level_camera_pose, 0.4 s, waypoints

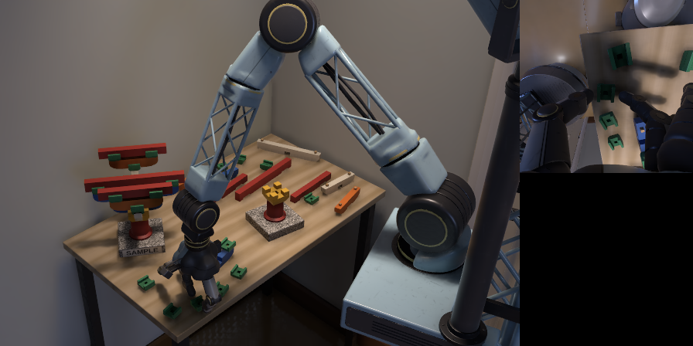R -134 1190 1209, -1 100 2, -62 -3 78, 43, tips 0 -34 176, 30 125 157, 0 32 178, -30 125 157. Camera 1226, 1 56 83, 100 -1 0
R467797552499600502438497578043t500500500i500500500m500500500r500500500

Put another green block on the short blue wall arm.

R467801552498600502438497578043
